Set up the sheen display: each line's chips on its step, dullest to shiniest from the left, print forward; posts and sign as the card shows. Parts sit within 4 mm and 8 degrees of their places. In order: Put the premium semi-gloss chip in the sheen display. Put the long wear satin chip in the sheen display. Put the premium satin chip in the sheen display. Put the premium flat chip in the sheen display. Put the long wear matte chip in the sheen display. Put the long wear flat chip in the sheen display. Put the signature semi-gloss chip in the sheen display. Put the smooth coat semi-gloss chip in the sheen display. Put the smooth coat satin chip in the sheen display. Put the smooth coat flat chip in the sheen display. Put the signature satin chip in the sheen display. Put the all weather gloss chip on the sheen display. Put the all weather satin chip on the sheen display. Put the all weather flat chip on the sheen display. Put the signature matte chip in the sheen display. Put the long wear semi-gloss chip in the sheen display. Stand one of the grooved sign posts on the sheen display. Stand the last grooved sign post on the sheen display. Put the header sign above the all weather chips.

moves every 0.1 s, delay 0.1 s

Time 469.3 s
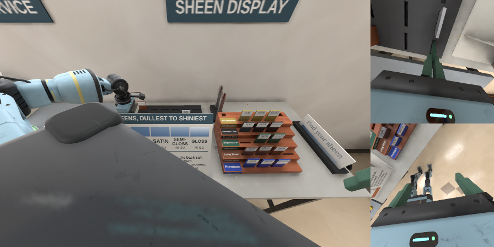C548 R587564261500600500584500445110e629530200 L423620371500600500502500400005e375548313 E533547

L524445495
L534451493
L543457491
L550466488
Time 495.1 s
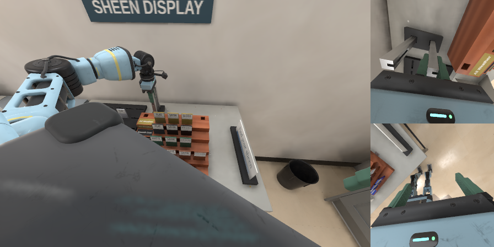C548 R587565261500600500584500445110e629530200 L448608396500600500496499400020e401545336 E533547

L500458498501497500500
L499447496501493500500
L498446491500485500500e495483496
L498454486499478500500e494484495
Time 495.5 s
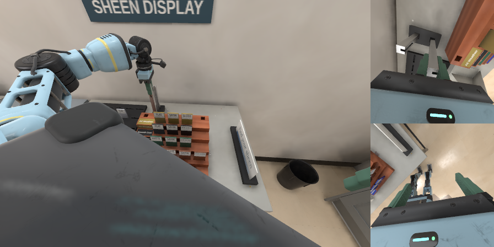C548 R587564261500600500584500445110e629530200 L448595396500600500499500400020e400541335 E533547

L497465484500475500500
L497475484500474500500
L497483484500473500500
L497487483500473500500
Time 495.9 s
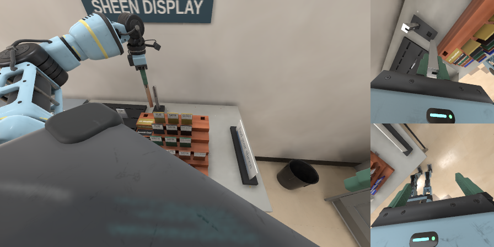C548 R587564261500600500584500445110e629530200 L446575389500600500536500407020e396536332 E533547

L497491483499474500500
L497493483499474500500
L497494484500474500500
L497494484500473500500
